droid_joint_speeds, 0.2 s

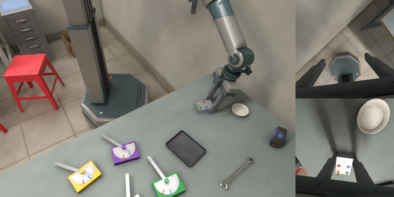R joints 87 7 126 62 58 61 112, 578 -578 20, -25 -5 -97, 20 -98 0, 50. L joints 125 -5 -131 101 127 -47 78, 518 -75 240, 0 0 -100, 0 -100 0, 128. Torso joints 779. Camera 334 -1219 769, -4 67 -74, 100 4 -2

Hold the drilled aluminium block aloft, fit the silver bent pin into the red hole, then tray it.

[0.00, 0.00, 0.00, -0.01, 0.00, 0.01, 0.00, 0.69, 0.00, 0.00, 0.00, 0.00, 0.00, 0.00, 0.00, 0.00, 0.000]
